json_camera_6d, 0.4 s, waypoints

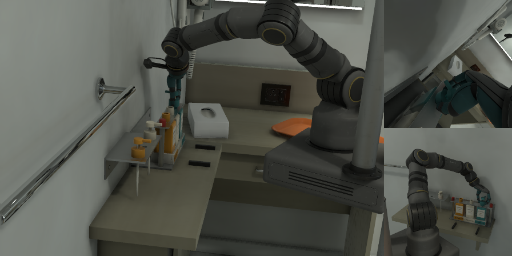R -54 -81 1660, -5 95 31, 10 -30 95, 25, tips 12 19 104, 18 57 105, 4 57 106. Base. Camera 571, 5 -95 -30
{"arm": {"position": [-0.054, -0.081, 1.660], "rotation": [-0.993, -0.083, 0.083, 0.105, -0.299, 0.948], "gripper": 0.025, "thumb": [0.012, 0.019, 0.104], "index": [0.018, 0.057, 0.105], "middle": [0.004, 0.057, 0.106]}, "base": [0.000, 0.000, 0.000]}

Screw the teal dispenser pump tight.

{"arm": {"position": [-0.056, -0.082, 1.659], "rotation": [-0.996, -0.029, -0.084, -0.071, -0.310, 0.948], "gripper": 0.027, "thumb": [0.012, 0.018, 0.104], "index": [0.018, 0.058, 0.105], "middle": [0.003, 0.059, 0.106]}, "base": [0.000, 0.000, 0.000]}
